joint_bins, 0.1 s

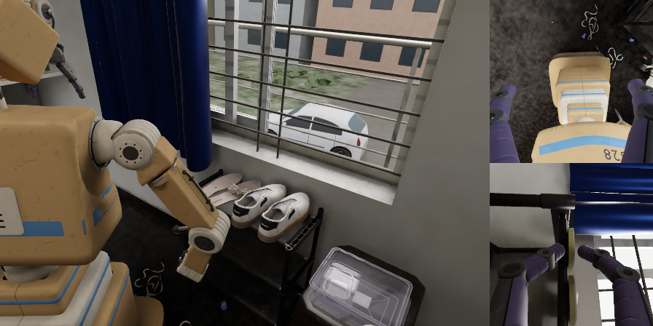R joints 5 38 -69 66 74 19 62, 399 -360 537, 99 13 7, -7 -1 100, 14, tips 0 -16 146, 0 15 146. L joints 166 -13 -141 72 -32 81 -81, 405 55 962, 0 0 -100, 0 -100 0, 126, tips 0 75 146, 0 -74 147. Torso joints 248. Base. Camera -588 -486 1268, 87 -5 -48, -4 -100 3

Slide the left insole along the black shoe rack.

131 128 128 128 125 127 127 9 128 129 128 128 128 128 128 128 128 128 128 128 128 255 128 128 128 128 128 128 128 128 128 128
